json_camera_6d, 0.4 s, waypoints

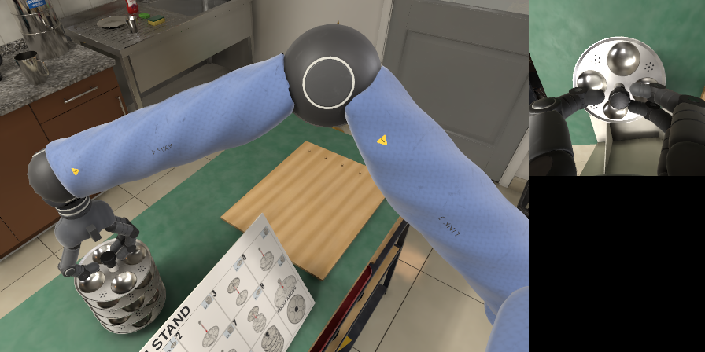R -351 192 824, 5 73 68, 70 -51 50, 36, tips 0 -30 158, 15 28 160, -15 28 160. Base. Camera 894, -4 -73 -68
{"arm": {"position": [-0.351, 0.192, 0.824], "rotation": [-0.711, -0.451, 0.540, 0.702, -0.509, 0.499], "gripper": 0.036, "thumb": [0.000, -0.030, 0.158], "index": [0.015, 0.028, 0.160], "middle": [-0.015, 0.028, 0.160]}, "base": [0.000, 0.000, 0.000]}

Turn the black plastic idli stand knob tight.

{"arm": {"position": [-0.349, 0.193, 0.823], "rotation": [-0.993, -0.033, 0.109, 0.102, -0.678, 0.727], "gripper": 0.036, "thumb": [0.000, -0.030, 0.159], "index": [0.015, 0.028, 0.160], "middle": [-0.015, 0.029, 0.160]}, "base": [0.000, 0.000, 0.000]}
